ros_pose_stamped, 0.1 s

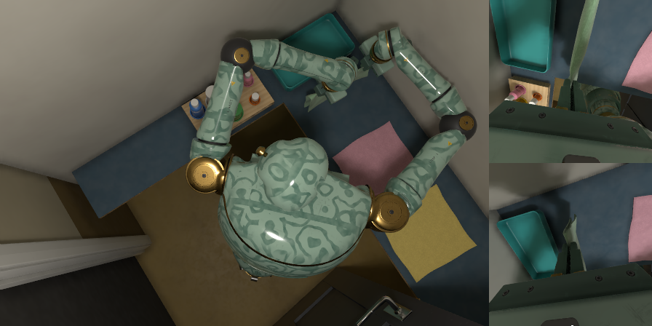R 556 -159 182, 7 7 -99, -72 -69 -10, 3. L 439 -36 183, 9 8 -99, -72 -68 -12, 3. Base. Camera -47 118 1472, 15 3 -99, 22 -97 1
right_pose: {position: {x: 0.5561, y: -0.1592, z: 0.1821}, orientation: {x: -0.919, y: 0.391, z: -0.021, w: 0.046}}
right_gripper: {position: 0.0032}
left_pose: {position: {x: 0.4385, y: -0.0359, z: 0.1826}, orientation: {x: -0.917, y: 0.393, z: -0.023, w: 0.054}}
left_gripper: {position: 0.0033}
base: {forward: 0.0000, left: 0.0000, turn_left: 0.000}

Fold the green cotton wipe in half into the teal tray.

right_pose: {position: {x: 0.5773, y: -0.1398, z: 0.1857}, orientation: {x: -0.918, y: 0.385, z: -0.038, w: 0.084}}
right_gripper: {position: 0.0019}
left_pose: {position: {x: 0.4602, y: -0.0165, z: 0.1860}, orientation: {x: -0.916, y: 0.388, z: -0.038, w: 0.092}}
left_gripper: {position: 0.0000}
base: {forward: 0.0001, left: 0.0001, turn_left: 0.000}
